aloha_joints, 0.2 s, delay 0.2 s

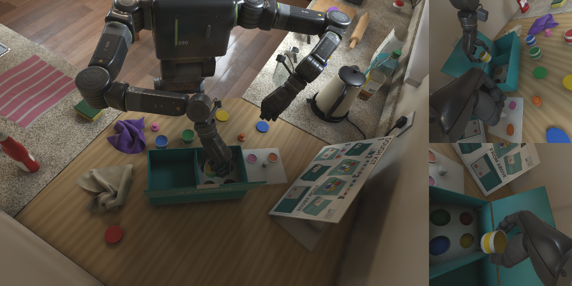R joints 86 23 -84 94 56 -67 23, 545 -13 168, 21 -22 -95, 70 72 -1, 45, tips 15 12 125, 24 73 126, 6 72 125, -10 42 56, -22 41 51. L joints 90 74 -87 121 106 -53 -22, 380 212 193, 4 -8 -100, -43 90 -9, 0, tips 21 -44 80, 17 -47 124, 6 -44 75, -10 -40 67, -22 -39 60. Torso joints 391. Base. Camera 926 -199 988, -49 22 -85, 22 97 12
[1.575, 1.295, -1.517, 2.114, 1.855, -0.922, -0.386, 0.00, 0.021, -0.044, 0.080, 0.017, -0.047, 0.124, 0.006, -0.044, 0.075, -0.010, -0.040, 0.067, -0.022, -0.039, 0.060, 1.495, 0.408, -1.474, 1.637, 0.975, -1.173, 0.410, 0.47, 0.015, 0.012, 0.125, 0.024, 0.073, 0.126, 0.006, 0.072, 0.125, -0.010, 0.042, 0.056, -0.022, 0.041, 0.051, 0.391, 0.000, 0.000, 0.000]

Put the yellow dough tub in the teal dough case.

[1.574, 1.295, -1.517, 2.116, 1.854, -0.920, -0.385, 0.00, 0.021, -0.044, 0.080, 0.018, -0.047, 0.125, 0.006, -0.044, 0.075, -0.010, -0.040, 0.066, -0.022, -0.039, 0.060, 1.416, 0.374, -1.510, 1.584, 0.875, -1.105, 0.439, 0.31, 0.016, 0.025, 0.123, 0.023, 0.066, 0.124, 0.006, 0.066, 0.124, -0.011, 0.042, 0.056, -0.021, 0.041, 0.051, 0.391, 0.000, 0.000, 0.000]
